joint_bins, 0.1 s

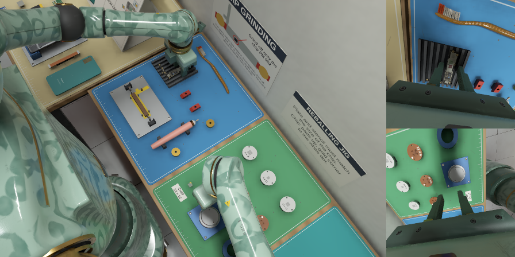R joints 66 49 -89 122 -148 100 -46, 348 -189 117, 1 0 -100, -100 0 -1, 34. L joints 45 25 -51 70 78 -104 64, 505 221 24, -1 0 -100, 0 -100 0, 33. Torso joints 404. Base. Camera 189 -283 990, 23 29 -93, 84 -55 3

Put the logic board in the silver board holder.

128 128 128 128 128 128 128 79 128 128 128 128 129 127 128 77 128 128 128 128
